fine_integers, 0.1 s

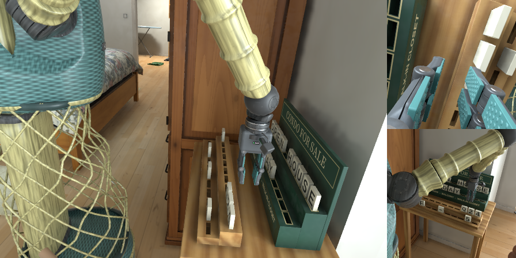R 669 -472 159, 0 0 -100, -98 18 0, 30. Base. Camera 405 -1099 581, 13 91 -40, 99 -12 6
66921,-47235,15876,-20065,24142,17,2976,0,0,0

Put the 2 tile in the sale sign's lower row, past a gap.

63906,-49259,15007,-20101,24199,39,2976,-3,0,1
